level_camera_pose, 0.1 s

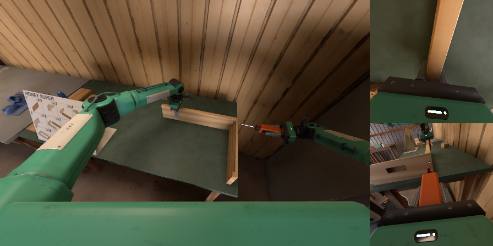R 483 591 437, -93 24 27, 27 0 96, 42. L -52 604 587, -1 100 0, -27 0 -96, 22. Base. Head 0 50. Camera 1460, 0 77 64, 100 0 0
R621648359407524527527500596042 L487651397499600500473500404022 B500500500 E500500

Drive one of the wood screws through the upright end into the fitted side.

R618648360407524526527500596032 L489651396499600499472499404000
